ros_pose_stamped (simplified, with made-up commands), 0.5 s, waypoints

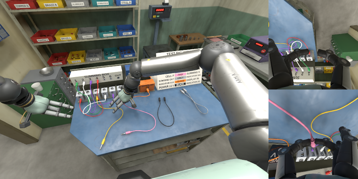R 558 -17 936, 15 27 -95, -45 87 18, 7, tips 0 -15 128, 23 78 145, 0 10 131, -23 78 145. L 492 343 1037, 21 -5 -98, 18 98 -1, 20, tips 0 20 129, 23 -103 129, 0 -18 130, -23 -102 129. Base. Camera 134 -13 1512, 68 -13 -72, -19 -98 0
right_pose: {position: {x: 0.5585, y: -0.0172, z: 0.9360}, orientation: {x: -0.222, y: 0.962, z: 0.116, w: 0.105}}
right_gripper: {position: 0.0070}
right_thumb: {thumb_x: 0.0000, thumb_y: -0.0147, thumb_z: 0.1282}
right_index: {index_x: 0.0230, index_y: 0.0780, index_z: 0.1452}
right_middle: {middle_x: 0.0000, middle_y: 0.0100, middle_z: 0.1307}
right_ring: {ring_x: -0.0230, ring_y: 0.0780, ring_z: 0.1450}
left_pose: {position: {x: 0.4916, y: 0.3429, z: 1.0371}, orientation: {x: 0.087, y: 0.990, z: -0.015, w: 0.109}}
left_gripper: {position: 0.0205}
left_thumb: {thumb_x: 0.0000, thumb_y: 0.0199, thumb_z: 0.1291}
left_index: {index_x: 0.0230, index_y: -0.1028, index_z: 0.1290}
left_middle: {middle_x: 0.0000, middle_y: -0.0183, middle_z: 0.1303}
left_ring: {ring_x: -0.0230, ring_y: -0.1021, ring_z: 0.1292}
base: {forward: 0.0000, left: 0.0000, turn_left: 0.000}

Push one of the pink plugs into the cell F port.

right_pose: {position: {x: 0.6171, y: -0.0090, z: 0.9191}, orientation: {x: 0.006, y: 0.983, z: 0.129, w: 0.133}}
right_gripper: {position: 0.0000}
right_thumb: {thumb_x: 0.0000, thumb_y: 0.0011, thumb_z: 0.1181}
right_index: {index_x: 0.0230, index_y: 0.0777, index_z: 0.1453}
right_middle: {middle_x: 0.0000, middle_y: -0.0160, middle_z: 0.1105}
right_ring: {ring_x: -0.0230, ring_y: 0.0776, ring_z: 0.1450}
left_pose: {position: {x: 0.4915, y: 0.3427, z: 1.0368}, orientation: {x: 0.087, y: 0.990, z: -0.015, w: 0.108}}
left_gripper: {position: 0.0206}
left_thumb: {thumb_x: 0.0000, thumb_y: 0.0204, thumb_z: 0.1292}
left_index: {index_x: 0.0230, index_y: -0.1020, index_z: 0.1298}
left_middle: {middle_x: 0.0000, middle_y: -0.0184, middle_z: 0.1302}
base: {forward: 0.0000, left: 0.0001, turn_left: 0.000}
